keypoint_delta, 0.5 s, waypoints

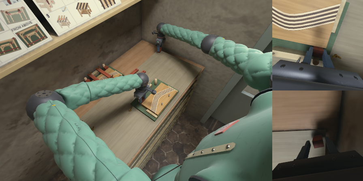R 184 857 1149, 0 100 0, 50 0 87, 50. L -1 839 552, 0 100 -1, -65 -1 -76, 31. Base. Camera 914, -4 80 60, 100 5 0

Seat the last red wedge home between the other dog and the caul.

R499500501516501524487501473 L499504501492499489508500510 B500500500
